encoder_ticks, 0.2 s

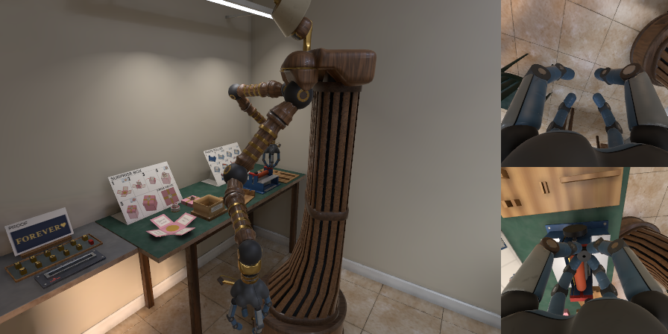R joints 31 91 138 116 -65 -48 106, 203 -648 154, 0 0 -100, -15 99 0, 20, tips 0 -20 177, 19 0 177, 0 20 178, -21 0 178. L joints 16 41 101 81 -42 -76 13, 257 738 -2, 0 0 -100, 52 -86 0, 59, tips 0 40 179, 39 0 179, 0 -39 179, -39 0 179. Torso joints 576. Base. Camera 190 1549 826, 8 -95 -30, -100 -8 0
2398,3081,3619,3365,1308,1506,3248,20,0,-20,177,19,0,177,0,20,178,-21,0,178,2225,2519,3201,2968,1570,1184,2197,59,0,40,179,39,0,179,0,-39,179,-39,0,179,576,0,0,2048

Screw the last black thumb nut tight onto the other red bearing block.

2447,3126,3666,3366,1295,1570,3516,6,0,-15,174,11,0,173,-1,11,173,-12,0,173,2224,2518,3201,2968,1571,1185,2197,59,0,40,178,40,0,178,0,-39,178,-40,0,178,576,0,0,2048
